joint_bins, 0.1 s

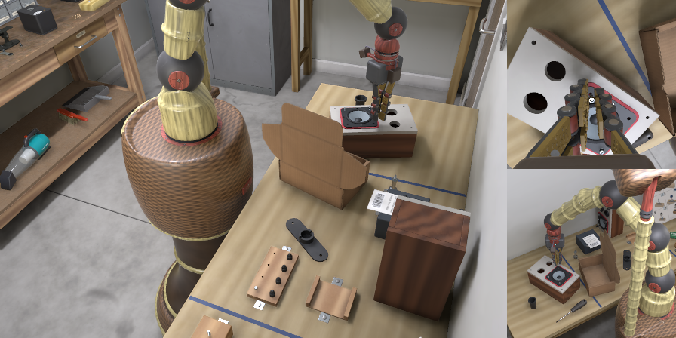R joints -28 14 30 92 -1 44 59, 525 259 155, 0 -1 -100, -52 -86 1, 7. Torso joints 286. Base. Camera 692 -876 935, -35 66 -66, 91 41 -7

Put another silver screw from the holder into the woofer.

128 128 128 128 128 128 128 0 128 128 128 128
